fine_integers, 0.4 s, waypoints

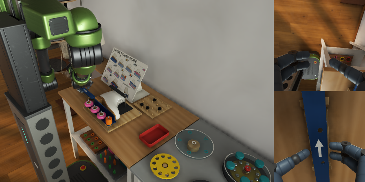R 371 327 24, -1 0 -100, -100 7 1, 39, tips 0 -28 130, 12 27 131, -12 28 131. L 204 601 81, 0 0 -100, 100 -7 0, 38, tips 0 28 129, 12 -27 131, -12 -27 130. Base. Camera -333 -908 960, 60 57 -56, 71 -71 3
37140,32688,2358,21389,-22931,-60,3881,0,-2848,12973,1152,2724,13083,-1151,2761,13100,20378,60142,8108,22939,21419,-8,3850,0,2831,12944,1151,-2745,13079,-1152,-2711,13045,0,0,0

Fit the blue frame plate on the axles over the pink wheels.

37127,32693,2209,21396,-22943,-73,2901,0,-2348,12973,1151,2224,13083,-1152,2261,13100,20380,60137,8078,22942,21424,1,3851,0,2764,12910,1151,-2699,13066,-1152,-2719,13036,23,3,0
